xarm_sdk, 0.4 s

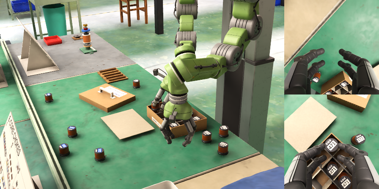R 362 46 72, 31 -31 -90, -71 -70 0, 30, tips 18 -23 146, 18 23 147, -18 22 146, -18 -22 146. L 456 361 96, 0 0 -100, 71 -71 0, 37, tips 18 26 147, 18 -27 147, -18 -26 147, -18 26 146. Base. Camera 999 1290 779, -37 -83 -43, -90 43 -5
right.set_servo_cartesian([362.0, 45.6, 72.2, 180.0, -25.9, -45.3])
right.set_gripper_position(200)
right.move_thumb(18.4, -22.7, 146.3)
right.move_index(18.4, 23.0, 146.5)
right.move_middle(-18.4, 22.4, 146.2)
right.move_ring(-18.4, -21.8, 145.9)
left.set_servo_cartesian([456.5, 360.5, 96.2, 179.9, 0.2, 44.9])
left.set_gripper_position(248)
left.move_thumb(18.0, 26.2, 147.0)
left.move_index(18.4, -26.6, 146.9)
left.move_middle(-18.4, -25.9, 146.5)
left.move_ring(-18.4, 25.8, 146.3)
base.move(0.0, 0.0, 0.0)

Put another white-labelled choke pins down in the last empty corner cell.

right.set_servo_cartesian([362.1, 45.4, 37.2, 180.1, -25.9, -45.3])
right.set_gripper_position(99)
right.move_thumb(18.4, -11.7, 143.3)
right.move_index(18.4, 8.6, 142.2)
right.move_middle(-18.4, 22.5, 146.2)
right.move_ring(-18.4, -21.9, 145.8)
left.set_servo_cartesian([456.7, 360.8, 96.0, 179.9, 0.2, 44.9])
left.move_index(18.4, -26.4, 146.9)
left.move_middle(-18.4, -26.0, 146.5)
left.move_ring(-18.4, 25.1, 146.2)
